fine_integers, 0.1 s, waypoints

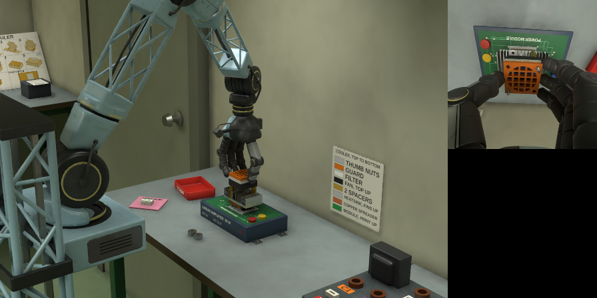R 643 103 165, 1 0 -100, 6 100 0, 56, tips 0 -41 176, 30 38 178, 0 38 178, -30 38 178. Camera -611 -1433 896, 58 75 -32, 79 -61 0
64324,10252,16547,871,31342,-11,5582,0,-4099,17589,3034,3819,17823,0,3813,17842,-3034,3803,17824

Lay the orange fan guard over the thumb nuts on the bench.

64277,10182,17731,798,31316,34,4185,0,-3310,17482,3034,3379,17774,0,3367,17791,-3034,3360,17773
